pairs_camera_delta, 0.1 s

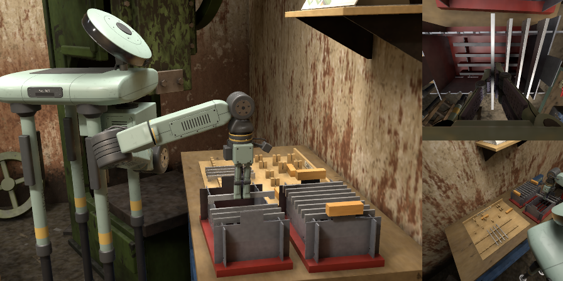R 84 144 1260, 3 97 26, 14 25 -96, 5. Base. Camera 630, -3 -97 -26

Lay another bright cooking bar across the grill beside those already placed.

position x=+1 y=+5 z=+1 rotation rx=+0.0 ry=-0.5 rz=-0.1 grip=-5 | base forward=+0 left=+0 turn_left=+0.0
